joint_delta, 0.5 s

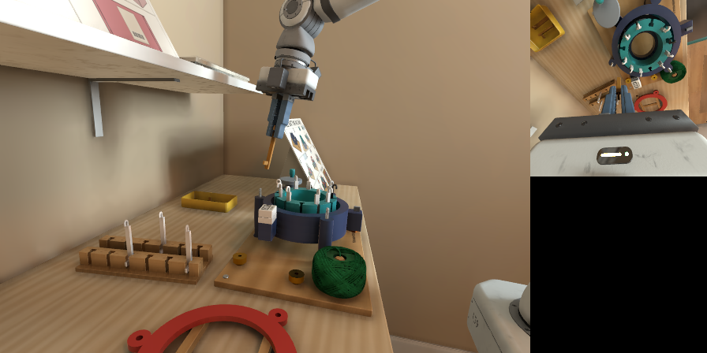R joints 12 10 97 12 67 -92, 553 -57 1025, 15 17 -97, -96 25 -10, 8. Torso joints 359. Base. Camera 362 482 1060, 36 -91 -22, -93 -37 3

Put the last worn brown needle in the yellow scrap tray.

R562615486632238662498
